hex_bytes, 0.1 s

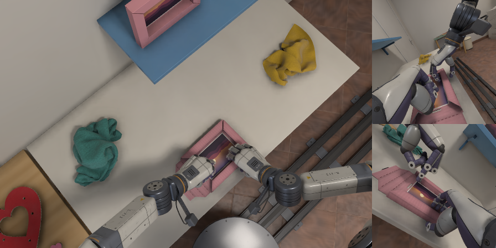R 170 1006 118, -12 98 13, -67 -18 72, 41, tips 15 19 124, 21 75 125, 4 75 125, -13 76 122, -27 78 109. L 79 958 82, 40 91 7, -63 33 -70, 0, tips 21 -44 80, 17 -48 125, 6 -44 74, -10 -40 66, -23 -39 60. Base. Camera 1816, 0 97 24, 100 0 0

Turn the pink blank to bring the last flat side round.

8027FC814800800800917800800800800800800800800800800800800800800800800800800800800800FFF800800800800800800800800800800800800800800800800800800
